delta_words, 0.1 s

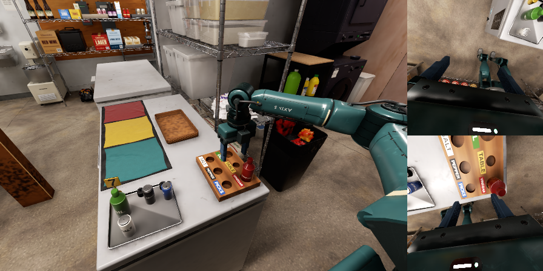R 103 396 447, 0 100 0, 91 0 41, 70. L -408 222 64, 0 100 1, 91 -1 41, 110. Base. Head -24 36. Camera 1407, 0 58 81, 100 0 0

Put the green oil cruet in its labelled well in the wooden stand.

R left 42 near 13 tipaway 0 L right 0 B500500500
